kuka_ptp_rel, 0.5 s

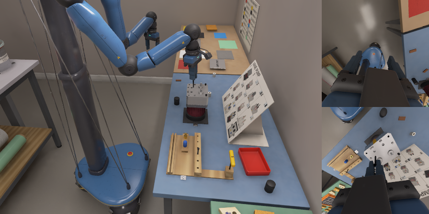R joints -21 24 95 0 -114 -134, 542 -42 1091, 7 2 -100, 43 90 5, 8. L joints 62 -1 112 0 -111 0, 238 516 1003, 0 0 -100, 88 -47 0, 77. Torso joints 845. Base. Camera 539 -1079 1650, -13 80 -59, 99 14 -3

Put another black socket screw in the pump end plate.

R: PTP_REL {A1 -8.19, A2 4.04, A3 -9.87, A4 0.11, A5 1.59, A6 -30.03}
R: GRIP(0.3)
L: PTP_REL {A1 0.03, A2 -0.17, A3 0.31, A4 0.01, A5 -0.07, A6 -0.02}
